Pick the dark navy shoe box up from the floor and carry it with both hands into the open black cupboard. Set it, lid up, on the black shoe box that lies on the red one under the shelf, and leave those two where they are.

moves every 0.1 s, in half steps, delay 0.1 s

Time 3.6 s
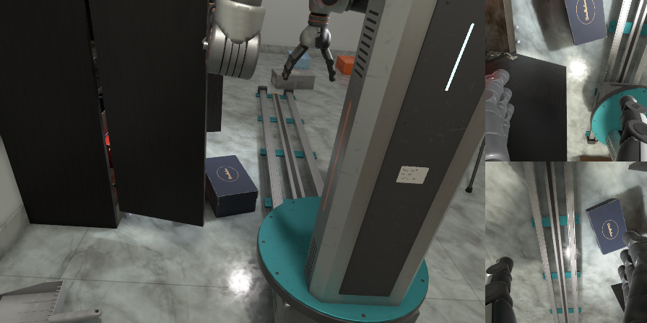C530 R555569513500600500400500500126t500425645i523574647m500574647r477574647e636515488 L476565501500600500600500500126t500576645i523426647m500426647r477426647e494535423

hold
R502504497498506503500 L508508498503502502500
R507510493495512508500 L520522494508504505500
R515516488492522514500 L535534489514506508500
R519522484488532519500 L552540485520510510500
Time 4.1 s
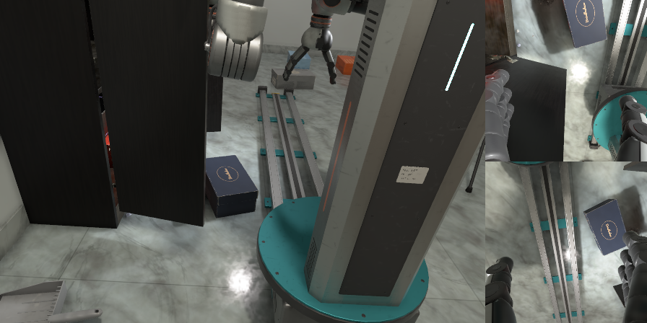C530 R555571512496600497400496507126t500425645i523574647m500574647r477574647e638516486 L479568501497600504600503498126t500576645i523426647m500426647r477426647e496535420

R527524479485538524500 L569540480527514510500
R534524479484544525500 L582536474531516507500e534476396
R540522480483546523500 L595526469532516501500e535466395
R545518481483548520500 L603516467534518495500e539458395
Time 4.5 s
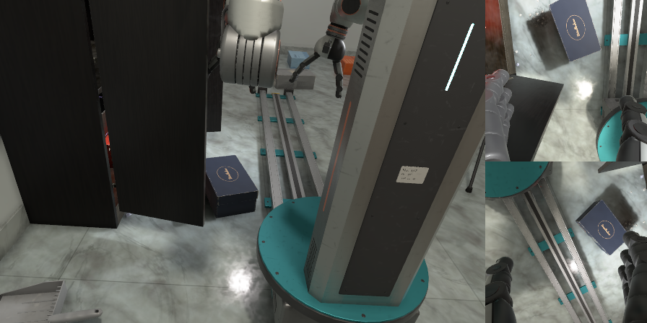C530 R562576507476597490409482538126t500425645i523574647m500574647r477574647e650523476 L495577496492597524599511489126t500576645i523426647m500426647r477426647e503532402

R549514479483550520500 L605504464532516490500e537452398
R553510476482550522500 L605494460531512484500e533448405
R553502472480548521500 L598488460527508479500
R551496468479546518500 L582486464521506473500
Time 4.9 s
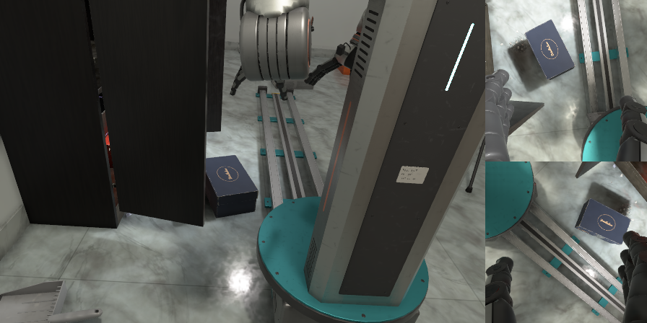C530 R572578502458590490434477572126t500425645i523574647m500574647r477574647e664527460 L518577489504589546598506480126t500576645i523426647m500426647r477426647e511522380

R540492470481540516500 L557488472514502473500
R528490475484530514500 L532496480508498479500
R515492483490518508500 L515500488503496488500
R504496493495506504500
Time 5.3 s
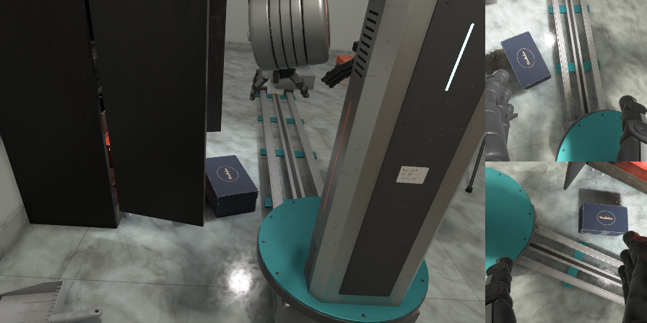C530 R580576496445583492459482589126t500425645i523574647m500574647r477574647e675527445 L529575484518582554598492480126t500576645i523426647m500426647r477426647e514514370

hold
hold
hold
B501500502
B504500507
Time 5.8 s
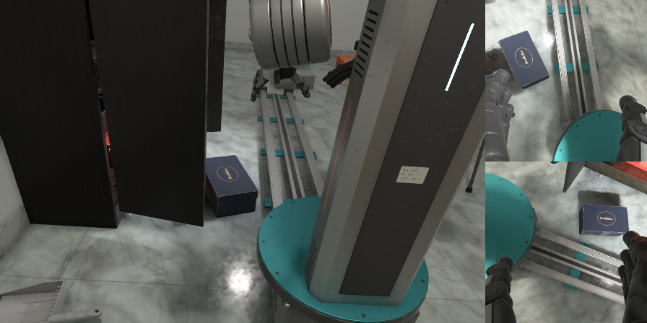C530 R580576496444583491460483590126t500425645i523574647m500574647r477574647e676527443 L529575483519582554598491481126t500576645i523426647m500426647r477426647e514513369

B508500514
B512500521
B516500527
B520499534
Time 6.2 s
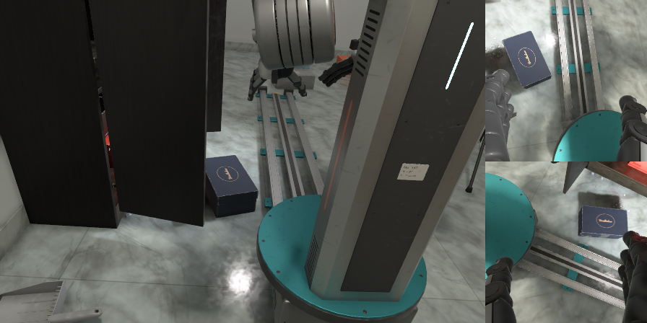C530 R577576499445583489456483588126t500425645i523574647m500574647r477574647e674527451 L526575485516582554598491484126t500576645i523426647m500426647r477426647e516513370

B524498540
B528497546
B532496551
B536494557
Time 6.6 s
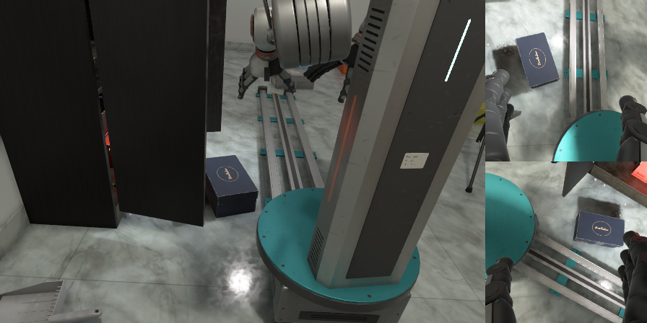C530 R567576510447583482446483582126t500425645i523574647m500574647r477574647e669527473 L519575489510582556599491496126t500576645i523426647m500426647r477426647e522513374

B540491562
B544489566
B547486570
B549482573
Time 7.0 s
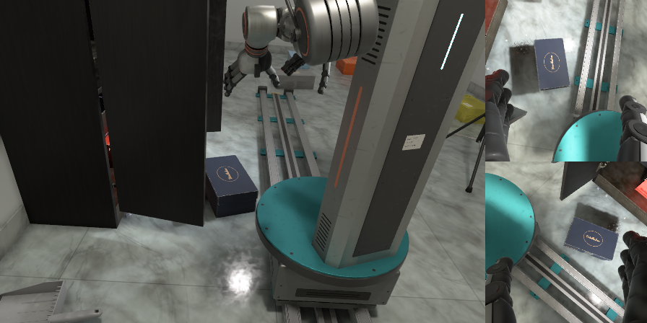C530 R551576525451583473431483571126t500425645i523574647m500574647r477574647e659527508 L508574496499582557598491515126t500576645i523426647m500426647r477426647e533513383

B551478576
L500500500500500500500 B552474579
B551470581
B551466582
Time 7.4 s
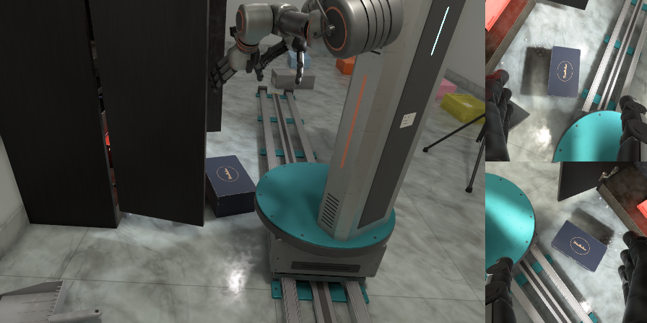C530 R533576542459583462417483553126t500425645i523574647m500574647r477574647e641527551 L497575503486582555592490538126t500576645i523426647m500426647r477426647e548513400

B550462582
B547459583
B543457582
R500500500 L500500500 B539455581
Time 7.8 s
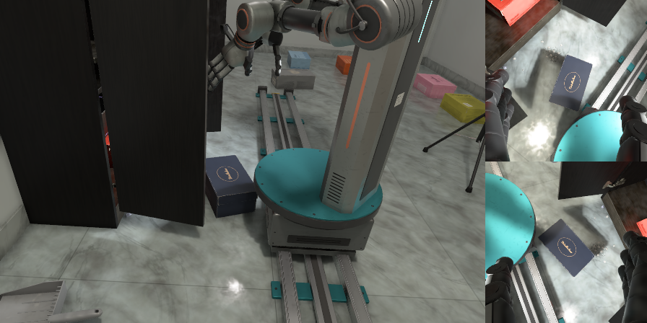C530 R515576557470583453406483530126t500425645i523574647m500574647r477574647e618527593 L491575511473582550580490560126t500576645i523426647m500426647r477426647e566513423

B536454580
B532453578
B527454575
B523456571
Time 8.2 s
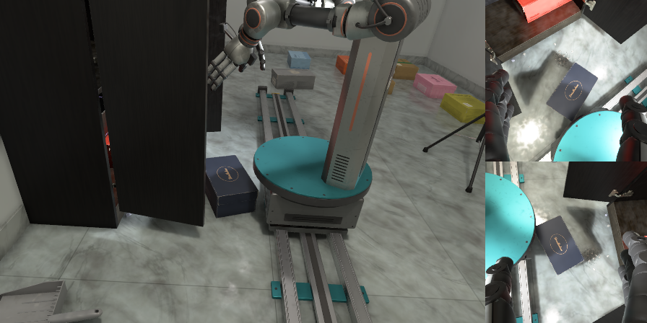C530 R502576567482583447402483506126t500425645i523574647m500574647r477574647e593527628 L490575516461582542563490577126t500576645i523426647m500426647r477426647e584513450

B519458568
B515461564
B511464559
B508468553
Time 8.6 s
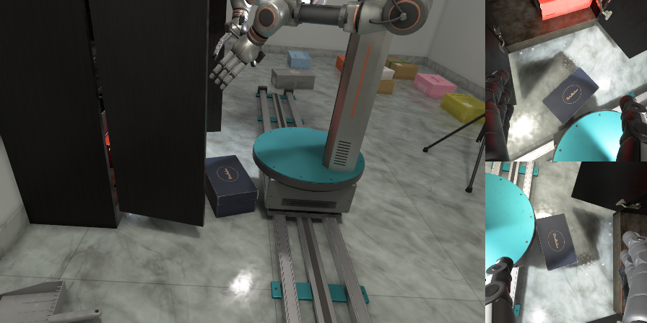C530 R494576572494583444403483485126t500425645i523574647m500574647r477574647e570527650 L493575520453582532545490589126t500576645i523426647m500426647r477426647e599513475

B507472548
B505476543
B502479537
B501483530
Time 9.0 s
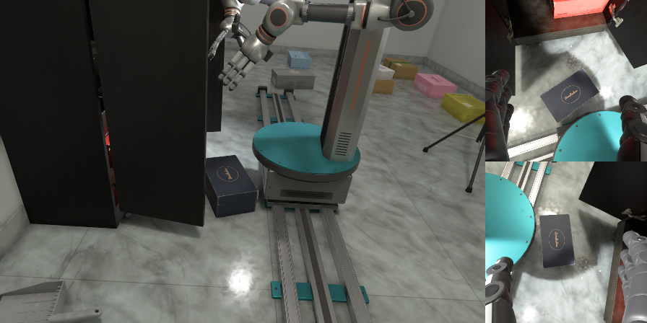C530 R491576573503583444406483470126t500425645i523574647m500574647r477574647e554527662 L497575521449582525531490595126t500576645i523426647m500426647r477426647e609513493

B502487524
B501491517
B500494510
hold
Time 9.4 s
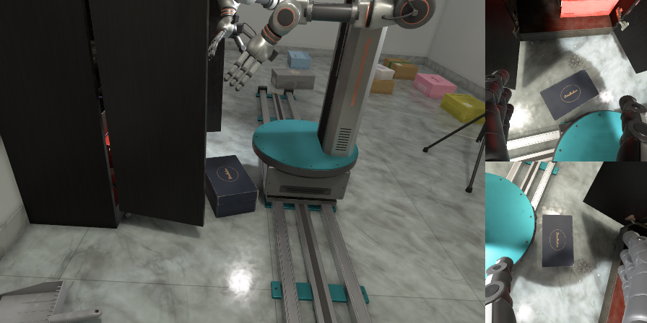C530 R490576573507583444409483463126t500425645i523574647m500574647r477574647e546527666 L500575521447582521523491597126t500576645i523426647m500426647r477426647e614513502

hold
hold
hold
hold
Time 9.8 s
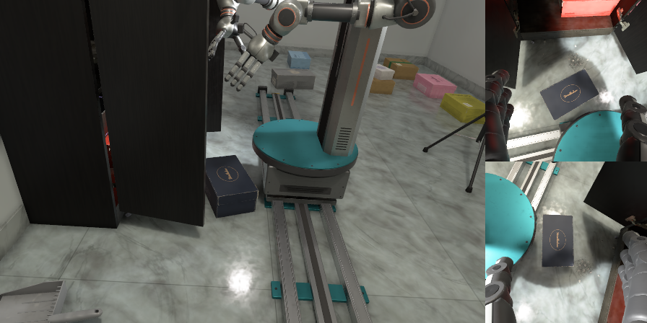C530 R490576573507583444409483463126t500425645i523574647m500574647r477574647e545527667 L501575521447582520523490597126t500576645i523426647m500426647r477426647e615513503

hold
R500504500 L500504500
R500512500e500512500 L500512500e500512500
R500518500e500522500 L500518500e500522500
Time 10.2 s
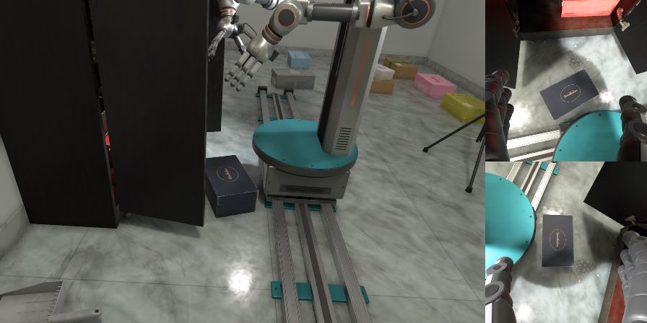C530 R490576573507583444409483463126t500425645i523574647m500574647r477574647e545527667 L501575522447582520523491597126t500576645i523426647m500426647r477426647e615513503

R500524500e500528500 L500524500e500528500
R500530500e500532500 L500530500e500532500
R500538500e500538500 L500538500e500538500
R500544500e500540500 L500544500e500540500
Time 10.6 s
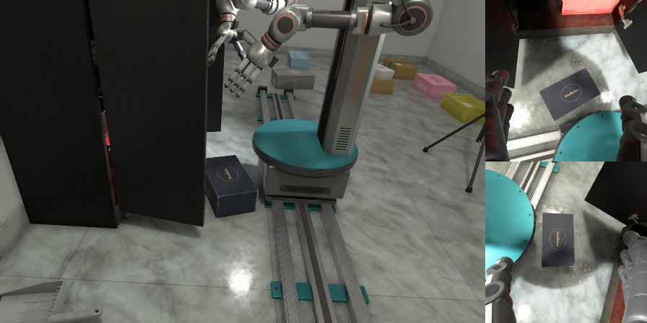C530 R490582573507583444409483463126t500425645i523574647m500574647r477574647e545533667 L501581522447582520523491597126t500576645i523426647m500426647r477426647e615519503

R500550500e501540498 L500550500e497542501
R500550500e501540498 L500550500e497542501
R500544500e500540500 L500544500e500540500
R500538500e500540500 L500538500e500540500
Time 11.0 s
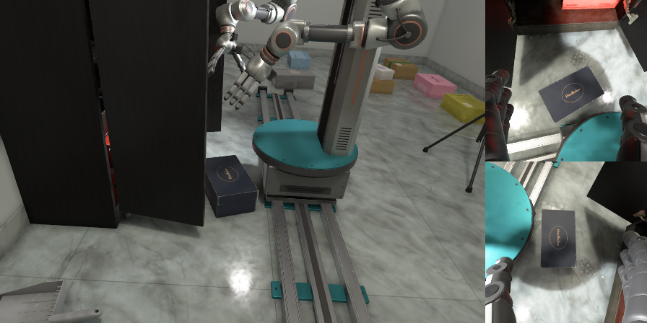C530 R490592573507583444409483463126t500425645i523574647m500574647r477574647e545542666 L501591522447582520523490597126t500576645i523426647m500426647r477426647e614528503

R500538500e500540500 L500538500e500540500
R500540500e500540500 L500540500e500540500
R500540500e500540500 L500540500e500540500
R500538500e500540500 L500538500e500540500
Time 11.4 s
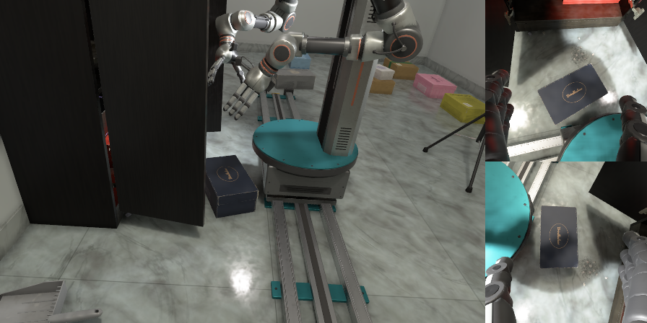C530 R490601573507583444409483463126t500425645i523574647m500574647r477574647e545551666 L501600522447582520523491597126t500576645i523426647m500426647r477426647e614537503

R500540500e500540500 L500540500e500540500
R500540500e500540500 L500540500e500540500
R500538500e500540500 L500538500e502540501
R500540500e500540500 L500540500e500540500
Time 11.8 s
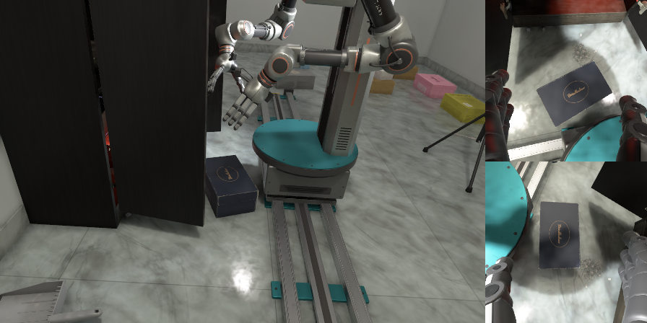C530 R490610573507583444409483463126t500425645i523574647m500574647r477574647e545559666 L501609522447582520523491597126t500576645i523426647m500426647r477426647e614546503

R500540500e500540500 L500540500e500540500
R500538500e500540500 L500540500e500540500
R500542500e500540500 L500542500e500540500
R500542500e500540500 L500542500e500540500
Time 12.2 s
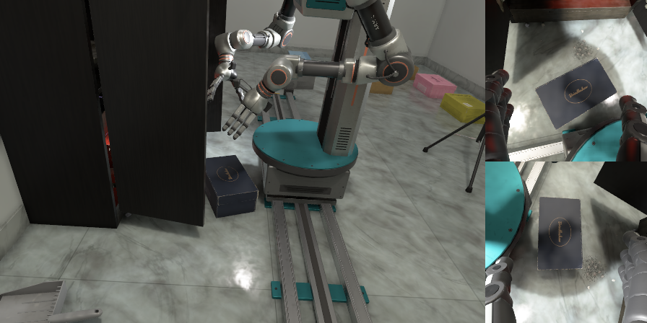C530 R490619573507583444409483463126t500425645i523574647m500574647r477574647e545568666 L501618522447582520523491597126t500576645i523426647m500426647r477426647e614555503

R500538500e500540500 L500538500e500540500
R500536500e500540500 L500536500e502540501
R500542500e500540500 L500540500e500540500
R500542500e500540500 L500540500e500540500
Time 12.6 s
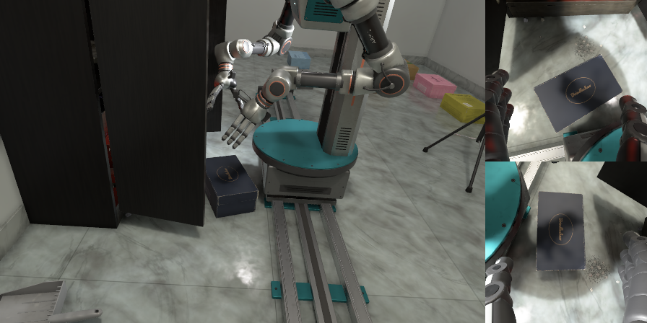C530 R490628573507583444409483463126t500425645i523574647m500574647r477574647e545577666 L501627522447582520523491597126t500576645i523426647m500426647r477426647e614564503

R500540500e500540500 L500542500e500540500
R500538500e500540500 L502540501e500540500
R500538500e500540500 L500538500e500540500
R500540500e500540500 L500540500e500540500
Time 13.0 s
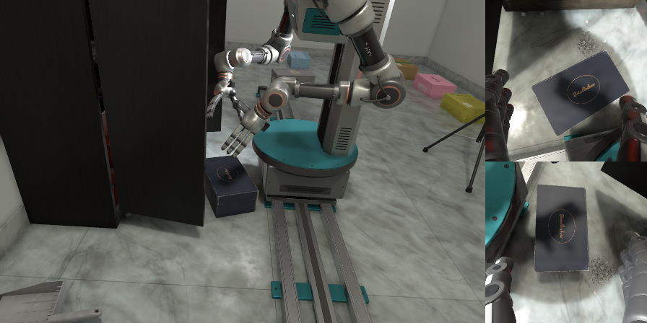C530 R490637573507583444409483463126t500425645i523574647m500574647r477574647e545586666 L501636522447582520523491597126t500576645i523426647m500426647r477426647e614573503

R500540500e500540500 L500540500e500540500
R500542500e500540500 L500540500e500540500
R500540500e500540500 L500538500e500540500
R500538500e500540500 L500538500e500540500
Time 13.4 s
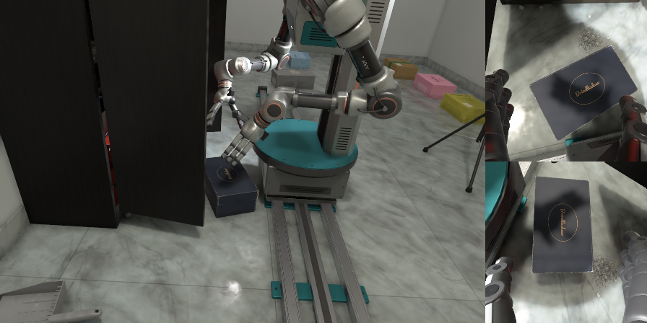C530 R490646573507583444409483463126t500425645i523574647m500574647r477574647e545595666 L501645522447582520523491597126t500576645i523426647m500426647r477426647e614582503

R500538500e500540500 L500540500e500540500
R500540500e500540500 L500540500e500540500
R500540500e500540500 L500540500e500540500
R500538500e500540500 L500540500e500540500
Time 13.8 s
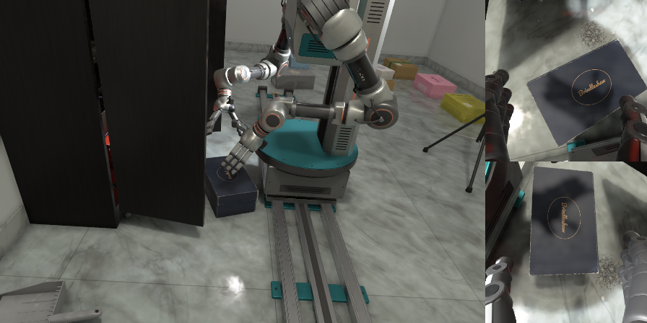C530 R490655573507583444409483463126t500425645i523574647m500574647r477574647e545604666 L501653522447582520523491597126t500576645i523426647m500426647r477426647e614591503

R500534500e499540502 L501534498e501540498
R500526500e498538503 L500526500e503536499
R500520500e499526502 L500520500e502526501
R500512500e500512500 L500512500e500514500
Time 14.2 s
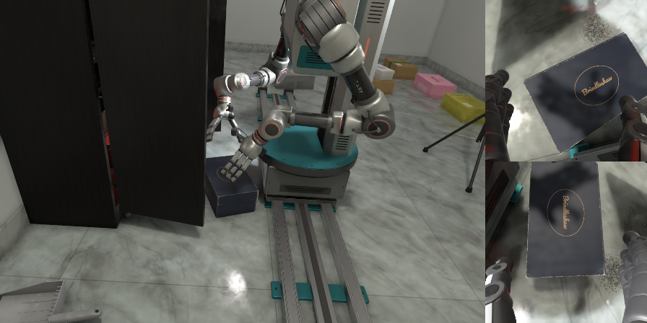C530 R490662573507583444409483463126t500425645i523574647m500574647r477574647e545613667 L501661522447582520523491597126t500576645i523426647m500426647r477426647e615599503

R500506500
hold
hold
hold
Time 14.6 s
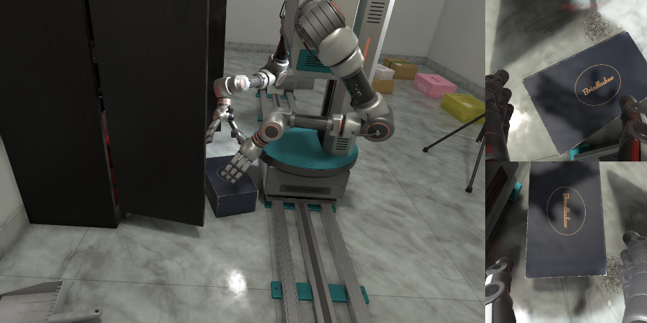C530 R490664573507583444409483463126t500425645i523574647m500574647r477574647e545615667 L501662522447582520523491597126t500576645i523426647m500426647r477426647e615601503

R502500501498506496500 L503500499504496500500
R503500502496514491500 L508500498512492500500
R503500502492520486500 L511500497518490502500
R503500502490526482500 L513500498522490502500
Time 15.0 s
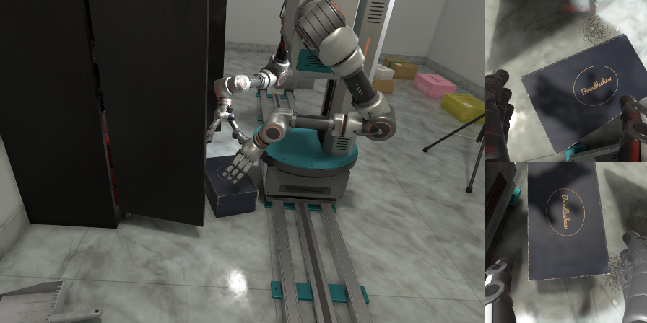C530 R490663573507581442406486470126t500425645i523574647m500574647r477574647e547615667 L502662521446581523519485597126t500576645i523426647m500426647r477426647e616600503

R502502504489530479500 L514498497523488500500
R502502504490532478500 L514498497526488500500
R500500504489534476500 L512500496526490500500
R500500504488534478500 L510500495524492499500
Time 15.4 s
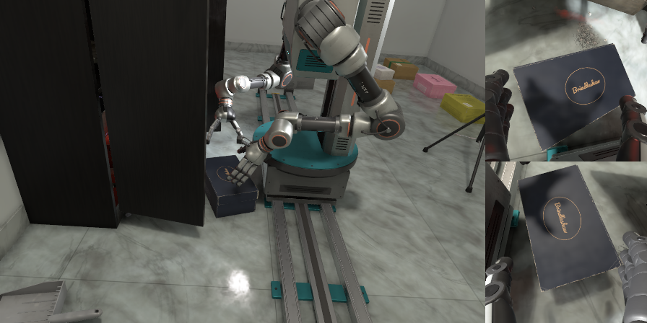C530 R491663574505575434400501493126t500425645i523574647m500574647r477574647e553615666 L505662521443575533510467594126t500576645i523426647m500426647r477426647e619597498

R502500504489534476500 L509498496524494496500
R501500503489532476500 L508498495524496496500
R503500502486532477500 L508500495525498494500
R505500503486532477500 L508500498523498493500
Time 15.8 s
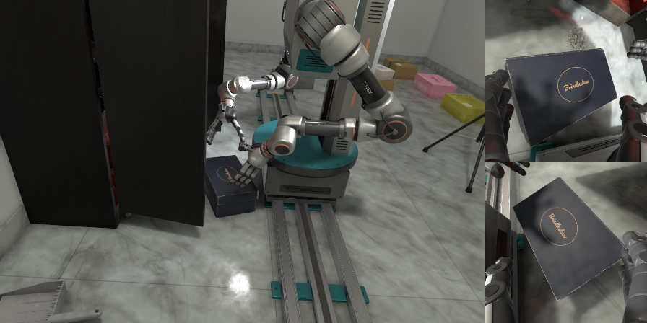C530 R491663574501568427404520517126t500425645i523574647m500574647r477574647e560616665 L507661520443569544505450586126t500576645i523426647m500426647r477426647e621595489

R508500505487530475500 L511498497521500492500
R510500506487530475500 L512498496522502490500
R515500507487530475500 L514498497522504488500
R521498508488530478500 L517498496520506487500
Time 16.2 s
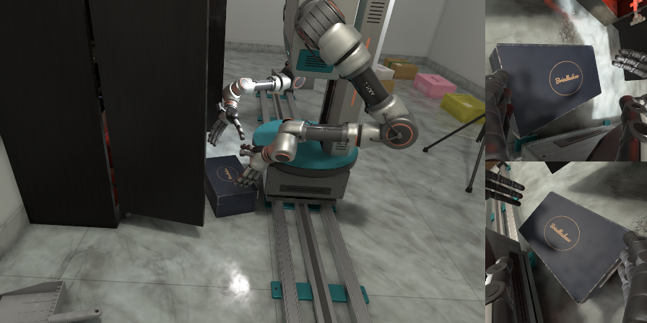C530 R492663575495561421416540536126t500425645i523574647m500574647r477574647e568616663 L509661520448564556501435576126t500576645i523426647m500426647r477426647e619594476

R526498511488526478500 L519498496517506487500
R528500512489522479500 L522498495516506486500e480482431
R528500512492518483500 L522496495513506487500e480482438
R522498509495514490500 L517498496508506491500e486488458
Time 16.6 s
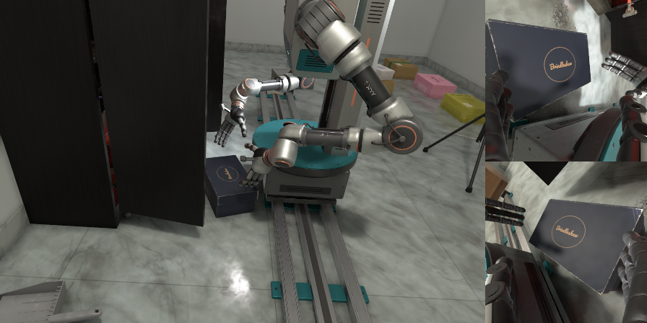C530 R498662578489555417432556547126t500425645i523574647m500574647r477574647e579615663 L514660519457561566497426567126t500576645i523426647m500426647r477426647e615591462

R513500506499506494500 L510498499505504496500e492494479
Le497498493
hold
hold
R504520498498500496500 L502522497500502500500
